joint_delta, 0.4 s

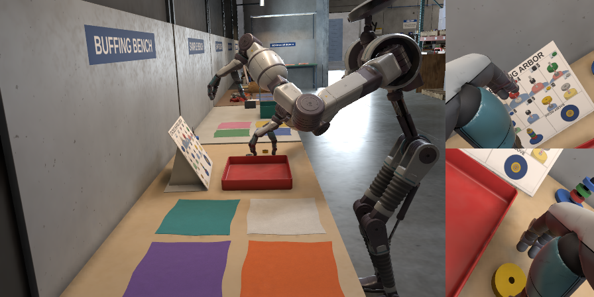R joints 51 27 -50 120 10 -94 55, 613 -21 51, 0 0 -100, 100 0 0, 76, tips 21 10 154, 30 106 155, 6 106 155. L joints 85 32 -39 106 42 -104 42, 776 150 376, 0 0 -100, -100 0 0, 119, tips 22 14 152, 30 -130 154, 6 -130 154. Torso joints 488. Base. Camera 614 2005 586, 10 -96 -24, -99 -9 -5

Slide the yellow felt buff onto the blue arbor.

R493500498498495506502501t500500500i500500500m500499500 B500500500
